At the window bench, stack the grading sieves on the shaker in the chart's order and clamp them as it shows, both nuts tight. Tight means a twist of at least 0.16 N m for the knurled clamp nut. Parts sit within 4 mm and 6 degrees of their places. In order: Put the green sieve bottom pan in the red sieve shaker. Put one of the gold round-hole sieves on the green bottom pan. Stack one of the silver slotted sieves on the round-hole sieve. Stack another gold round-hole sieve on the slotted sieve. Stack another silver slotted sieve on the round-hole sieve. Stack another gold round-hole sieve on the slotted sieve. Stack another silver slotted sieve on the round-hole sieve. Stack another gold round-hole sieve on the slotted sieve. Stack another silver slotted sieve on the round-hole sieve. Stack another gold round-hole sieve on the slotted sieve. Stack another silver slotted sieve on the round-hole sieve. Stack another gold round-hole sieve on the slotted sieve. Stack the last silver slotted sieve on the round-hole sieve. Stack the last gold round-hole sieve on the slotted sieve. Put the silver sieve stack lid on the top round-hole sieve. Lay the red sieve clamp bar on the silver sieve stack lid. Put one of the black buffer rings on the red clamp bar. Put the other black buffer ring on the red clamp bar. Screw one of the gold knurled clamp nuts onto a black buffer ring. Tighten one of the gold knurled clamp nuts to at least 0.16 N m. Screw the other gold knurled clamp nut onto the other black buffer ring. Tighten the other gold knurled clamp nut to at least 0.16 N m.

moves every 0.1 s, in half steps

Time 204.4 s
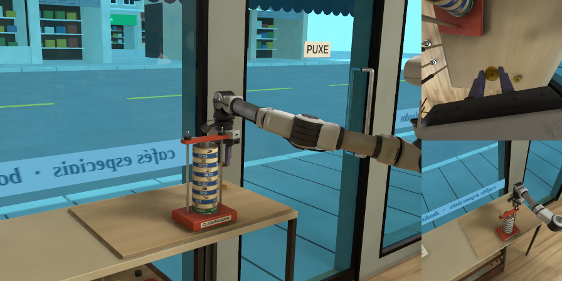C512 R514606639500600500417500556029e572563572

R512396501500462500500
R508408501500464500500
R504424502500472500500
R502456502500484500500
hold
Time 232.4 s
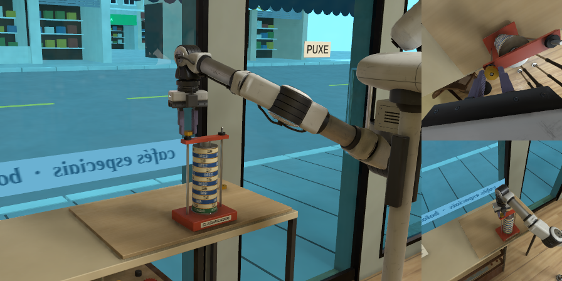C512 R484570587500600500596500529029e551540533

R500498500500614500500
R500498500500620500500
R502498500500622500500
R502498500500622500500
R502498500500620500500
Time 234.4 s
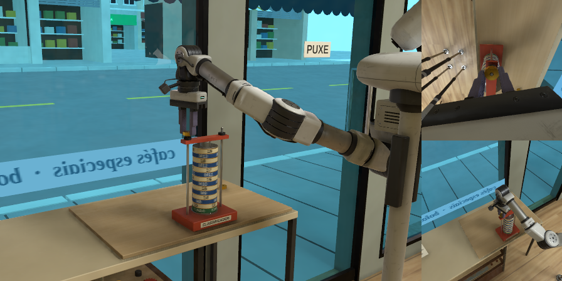C512 R484570587500600500430500571029e548548533

R500500498500622500500
R500498498500620500500
R500498500500618502500
R500498500500610502500
R500498500500592500500
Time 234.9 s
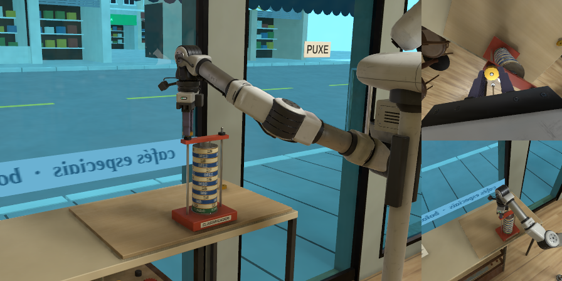C512 R484571587500600501526499597029e548549533

R500498500500556500500
R500498500500522500500
hold
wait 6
R500496500500500500514
R500496500500500500509
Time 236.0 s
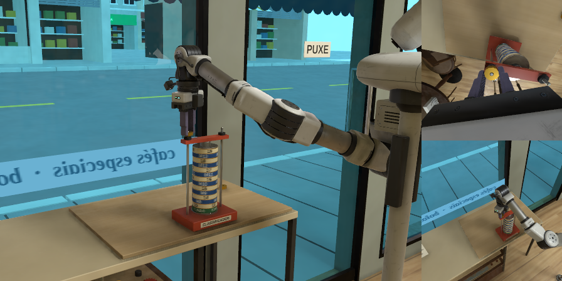C512 R484571587500600500549499587029e547549534

hold
hold
R500500500
hold
R500502500500482500500
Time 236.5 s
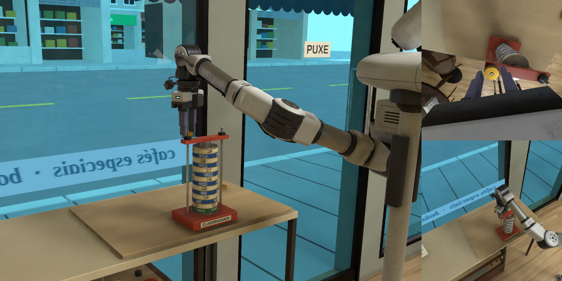C512 R484570587500600501548499588038e547549534

R500500500500448500500
R500500500500414500500
R500500500500392500500
R500500498500384500500
R500500498500380500500
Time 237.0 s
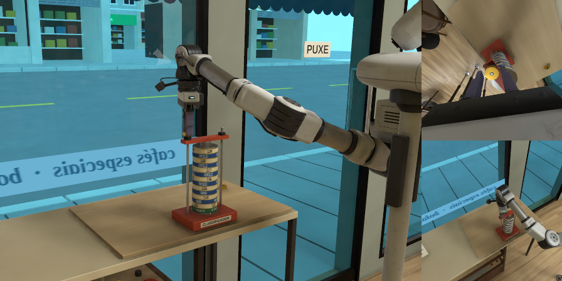C512 R484570587500600500468500595038e548547533

R500500500500380500500
R500500500500380500500
R500500500500380500500
R500500500500378500500
R500500500502378500500
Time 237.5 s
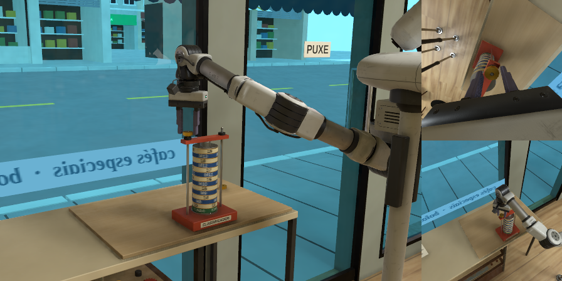C512 R484570587500600499402500517038e549545533

R500500500502380500500
R500500500500380500500
R500498500500380500500
R500500500500380500500
R500500500500380500500
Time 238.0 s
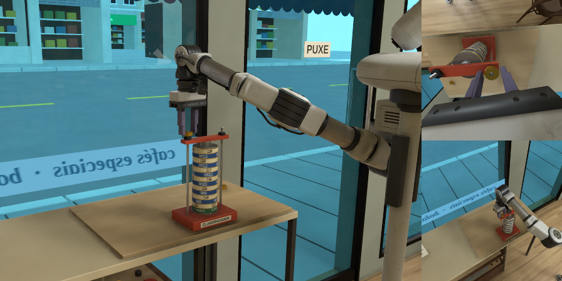C512 R484570587500600500437500423038e550542533

R500500500500378500500
R502500502500380500500
R500500500500380500500e500498500
R500498500500380500500
R500500500500378500500
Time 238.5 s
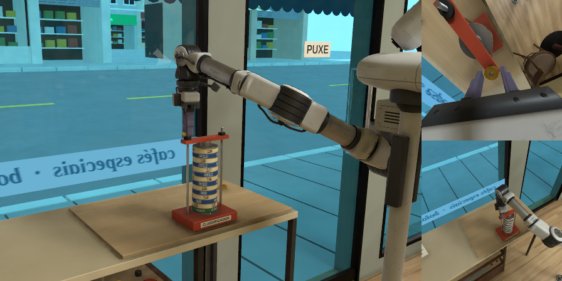C512 R484570587501600500537500407038e551540534

R500500500500378500500e500502500
R500500500500380500500
R500502500500380500500e498502500
R500500500500380500500
R502500500500380500500e496508496
